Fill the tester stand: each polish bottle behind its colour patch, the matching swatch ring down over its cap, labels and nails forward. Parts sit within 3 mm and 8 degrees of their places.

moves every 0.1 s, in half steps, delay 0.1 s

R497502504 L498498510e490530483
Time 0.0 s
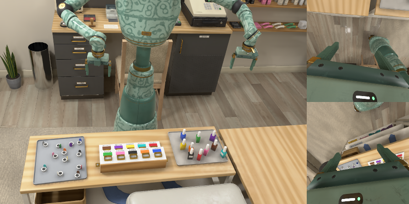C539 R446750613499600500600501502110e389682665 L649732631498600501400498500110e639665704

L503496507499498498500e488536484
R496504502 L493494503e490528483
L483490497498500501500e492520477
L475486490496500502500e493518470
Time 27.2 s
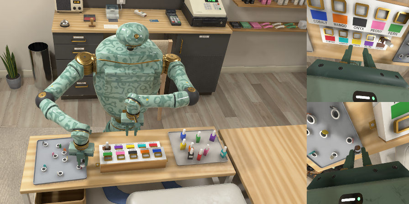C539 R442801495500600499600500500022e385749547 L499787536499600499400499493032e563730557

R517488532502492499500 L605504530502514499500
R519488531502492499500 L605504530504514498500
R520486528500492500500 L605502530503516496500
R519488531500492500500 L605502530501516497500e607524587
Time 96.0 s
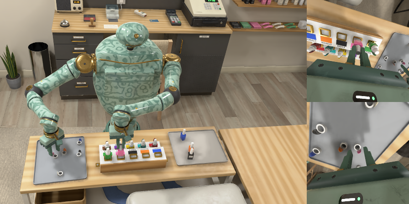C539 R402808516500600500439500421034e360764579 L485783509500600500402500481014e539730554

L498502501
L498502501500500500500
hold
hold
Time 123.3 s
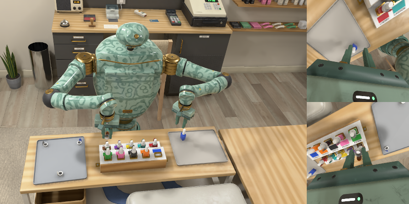C539 R471775517500600500400500497022e396739540 L564783556499600499422500563032e614733602

R599470494499490498500e637472478 L545550550501534497500
R599474495499492498500 L528554531502532499500
R601480495499492498500 L511540515502528499500
R601490495499492498500 L501524506500522500500
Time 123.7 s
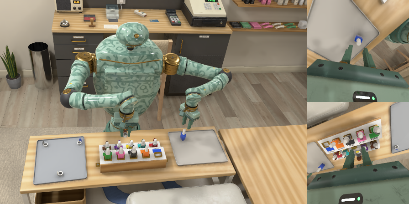C539 R493768515499600500400499491022e418733536 L573793565500600500440499580032e619736618

R599508494498492496500 L495510503500512500500
R590528495498494496500
R564550499498496496500
R536560501499496498500
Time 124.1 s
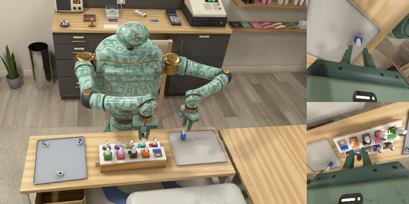C539 R514771513499600501401499485022e441732538 L574795565500600500447500585032e619738619

R512550501
R499532503
R495516503
hold
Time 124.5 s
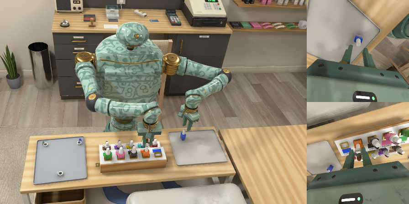C539 R518780513499600500401500484022e447739540 L574795565500600500447500585032e619737619

R493500503499500498500
hold
hold
R495502504
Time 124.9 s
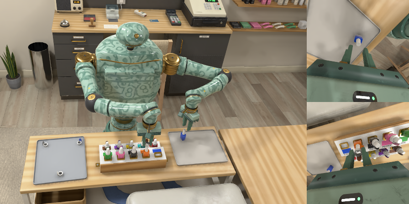C539 R518780513500600500401500484022e446739540 L574795565500600500447500585032e619737619

hold
hold
R495498504
L494500501
hold
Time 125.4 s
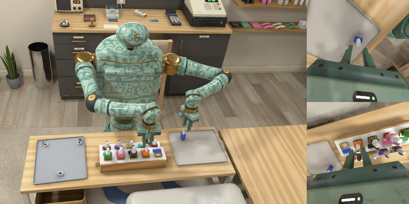C539 R518780513500600500401500484022e446740540 L574795565500600500447500585032e619737619

hold
R497504504 L485506496
R497508504 L478514490
R495516503 L483526492
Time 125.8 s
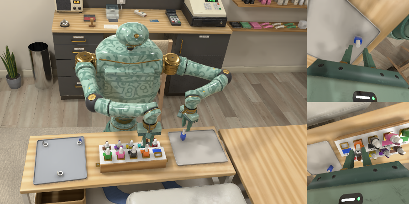C539 R518780513500600500401500484022e447740540 L572796564500600500447499585032e619738618

R495524503 L490534498
R495536504 L495530503
R496542506 L495518503
R495534504 L495508503
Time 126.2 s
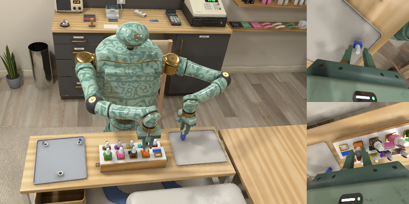C539 R518787513500600500401500484022e447743540 L571802563500600501447499585032e618740616

R495518503
R495508504
hold
hold
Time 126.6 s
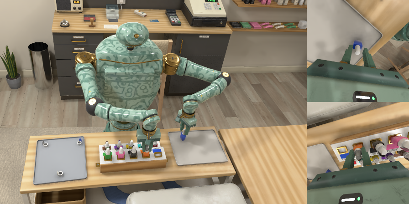C539 R518790513500600500401500484022e447746541 L571803563500600500447500585032e618741616

R495500504500500500512 L496500500499500498468
hold
L495500503
hold
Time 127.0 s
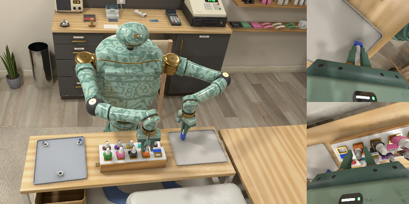C539 R518790513500600500401500484034e447746541 L571803563500600500447500585014e618741616

R493496503 L494496501500498500500
R494476505 L489476496500488500500
R494450505 L483454488500478500500
R482430508 L471448472500468500500
R462424513499504498500 L457450456501464502500
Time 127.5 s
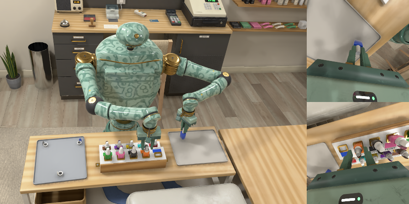C539 R518785513500600500401500484034e447743540 L570798562500600499440501580014e618739614

R434450520499506498500 L447460443503462501500
R409484527502508499500 L443468439500462500500
R397512530503510501500 L443472439499462498500
R395524531503512501500 L443474439500462500500
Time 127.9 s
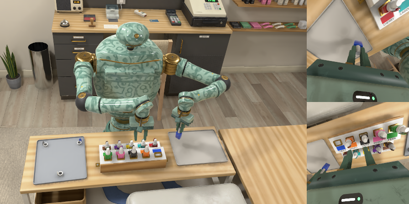C539 R506775517501600499401501488034e432737536 L561789551500600501420500560014e612737598

R396530533503512501500e432518501 L443474439498462501500
R396532533501514502500e435520506 L444474438498462501500
R396532533501516502500e434518511 L444474436498462501500
R396532533503516501500 L444474438498462501500
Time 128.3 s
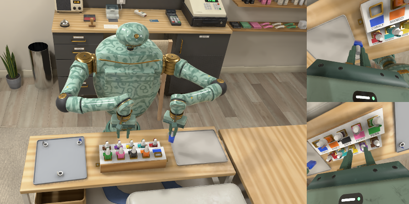C539 R485780523501600499400501497034e410741537 L549784537500600501406500535014e602732582

R396532533503516501500 L444478438498462501500
R398532532503516501500 L444484438498464501500
R398532532503516501500 L450502444498464501500
R395532531503516501500 L459520455498464501500
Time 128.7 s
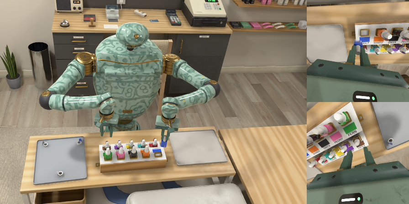C539 R464786530500600499400500509034e388744544 L538779523500600501400500507014e590727570

R397536530502516499500 L476526476498466501500
R400538531500514500500 L490522493498472501500
R404548531501512502500 L496512502500484500500
R412556528503510501500
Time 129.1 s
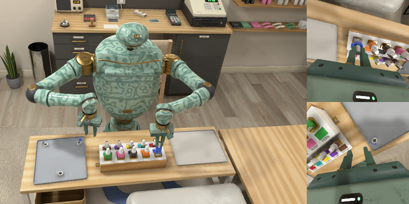C539 R443792536500600499402501520034e369747559 L533783517500600500402500482014e583727566

R432564519502510499500
R455564512500508500500
R477548508
R489530505500502500500
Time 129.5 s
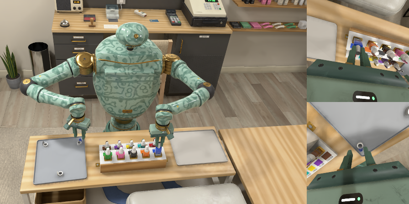C539 R429804540500600500404500526034e358749572 L532783517500600500402500480014e583727566

R495516503
hold
hold
hold
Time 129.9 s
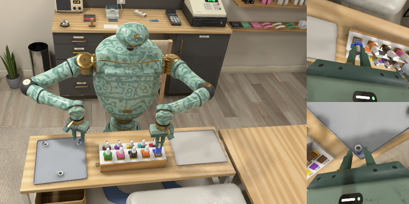C539 R428808541500600500404500527034e358750574 L533784517500600500402500480014e583727566

hold
hold
R496506500 L499502503
hold
hold
R495504503
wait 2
R495506503 L496502502500498500500
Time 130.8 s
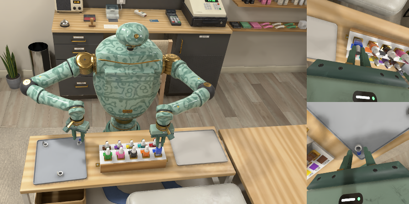C539 R428808541500600500404500527034e358750573 L533784517500600500402500480014e583728566

R493512503 L496508502
R495526503 L496512502
R496536502e525532477 L496514502
R496532502 L496516502
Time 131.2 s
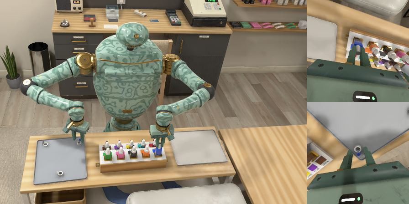C539 R427810541500600500404500527034e358751574 L533785517500600500402500479014e583728566

R495522503 L496516502
L496510502
L496506502
hold
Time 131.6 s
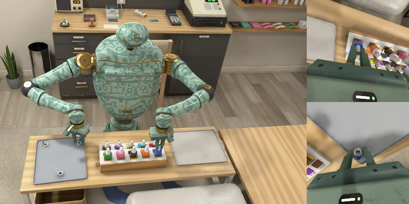C539 R428814541500600500404500527034e358754575 L533788517500600501402500479014e583730566

hold
R496504502500502500466 L496500502500500500518
hold
hold
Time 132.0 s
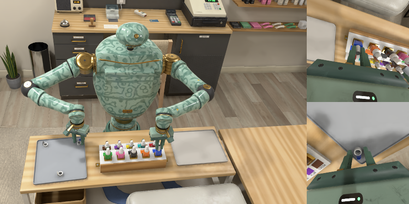C539 R428814541500600500404500527033e358754574 L533789517500600500402500479015e583730566

hold
R495502503 L496496502
R495482503 L496478502
R496456502501498497500 L500454504499500498540
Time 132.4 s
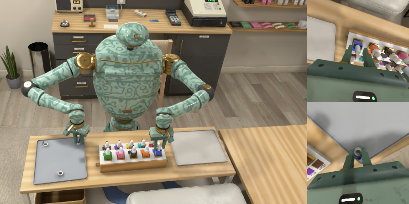C539 R428814541500600500404500528022e358754574 L533788516500600501402500479032e583730566

R509430500501496497500 L514436516499500498540
R523418498500494500500 L532430527500500500540
R547422491501492502500 L556444540
R566432485502492499500 L575464551
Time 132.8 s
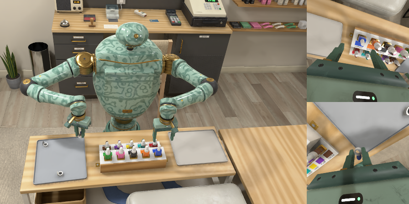C539 R432798540500600499403500525022e359749571 L538774520500600500402500479079e587722569

R580448482502490499500 L582480557
R588460481500488500500 L583486559
R594470478500486500500 L583486559
R594476478499486498500 L580486558
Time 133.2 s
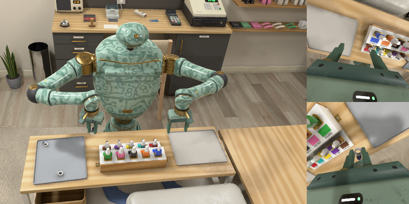C539 R450786536500600500401499517022e373745555 L556770531500600500402500479079e601720583

R596482479499486498500 L570488551
R598484478499484498500 L555492543
R598488478499484498500e634494451 L535494528
R597488477498486496500e633496462 L518496516
